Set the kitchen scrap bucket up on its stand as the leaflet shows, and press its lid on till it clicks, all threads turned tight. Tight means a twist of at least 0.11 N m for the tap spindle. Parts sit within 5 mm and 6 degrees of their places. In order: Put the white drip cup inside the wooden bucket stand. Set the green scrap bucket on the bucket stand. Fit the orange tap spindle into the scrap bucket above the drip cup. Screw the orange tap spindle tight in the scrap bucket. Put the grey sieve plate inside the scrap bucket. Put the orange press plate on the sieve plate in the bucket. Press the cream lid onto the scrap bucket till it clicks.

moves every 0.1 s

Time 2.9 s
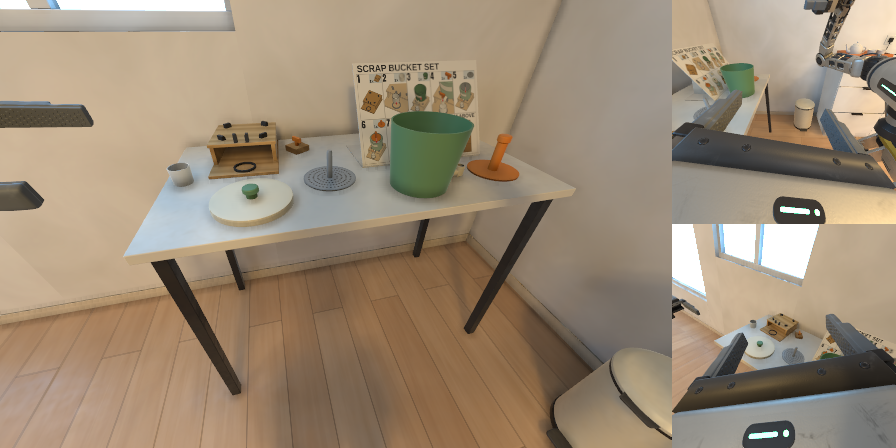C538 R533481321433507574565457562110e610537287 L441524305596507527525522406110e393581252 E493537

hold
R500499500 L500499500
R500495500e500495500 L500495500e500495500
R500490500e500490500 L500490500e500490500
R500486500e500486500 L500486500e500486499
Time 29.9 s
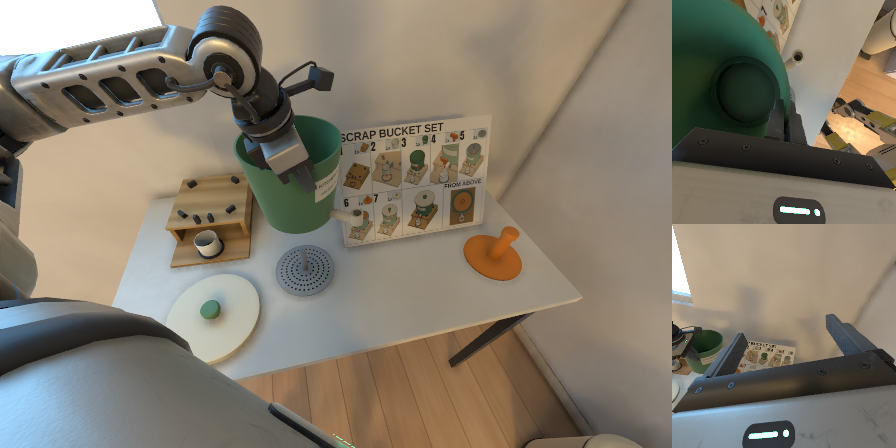C549 R579476290484507598588457518110e625532220 L490574332528594520536509407004e402534310 E526549

L449493512501516501500
L449495513501516501500
L449497514502516501500
L449499515502516501500
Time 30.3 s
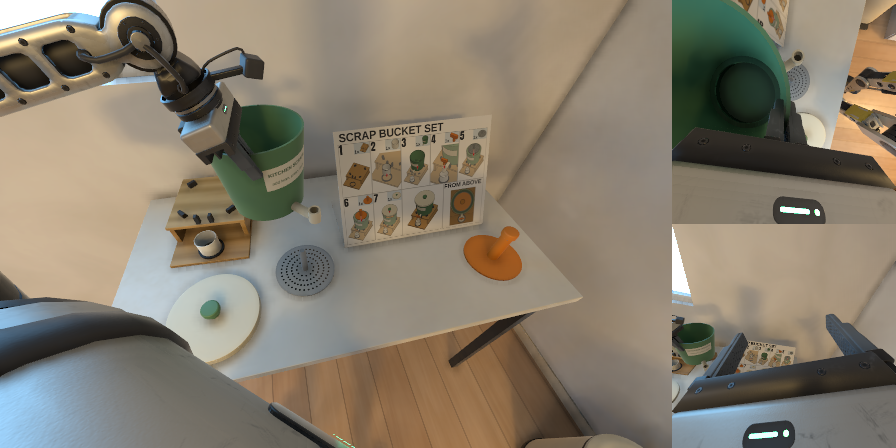C549 R579476290484507598588457518110e625532220 L468572338532594512513508401004e388531293 E526549

L450500516502516501500
L451502517501516501500
L451504517501516501500
L451506519502516500500
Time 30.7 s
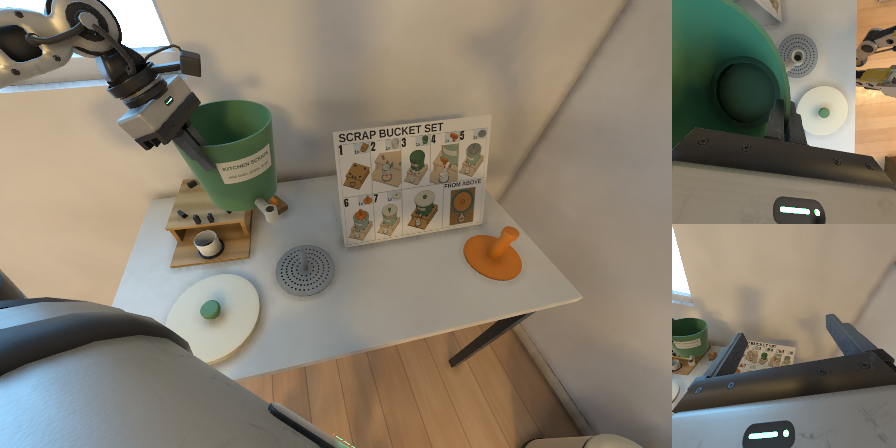C549 R579476290484507598588457518110e625532220 L443573346534594503485509401004e384529285 E526549

L451507520502515500500
L452508521502516501500
L454509522502516501500
L454510523501516501500
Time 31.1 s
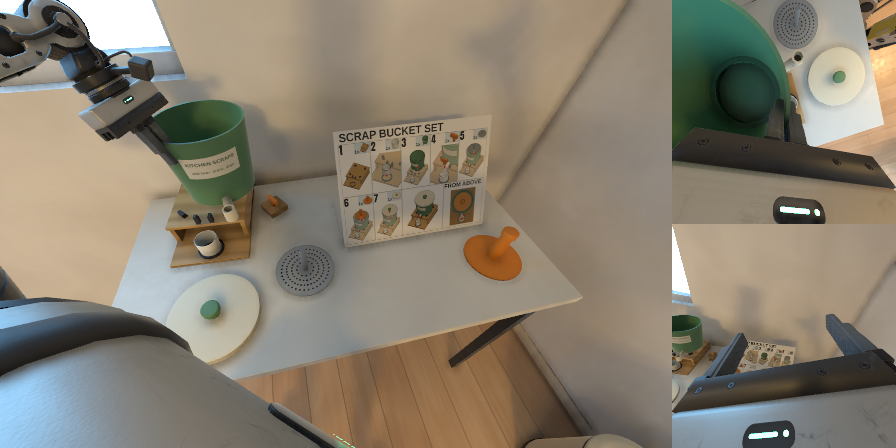C549 R579476290484507598588457518110e625532220 L422577355534594495462509408004e385529288 E526549

L455511524501516500500
L458513524502515500500
Re501500500 L463514522502514501500e519506528
L475513515501511501500e516504523
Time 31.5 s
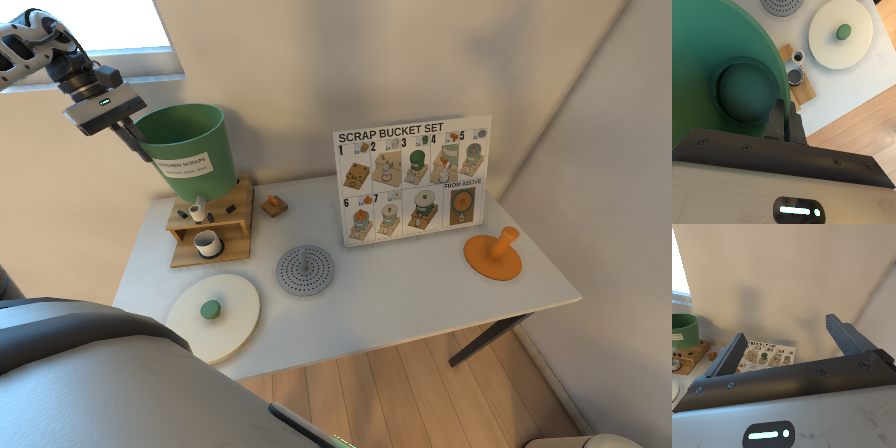C549 R579477290484507598588457518110e625533220 L403583365533594488442510419004e392534299 E526549

L486511509501507500500e511502515
L494506505501504500500
hold
hold
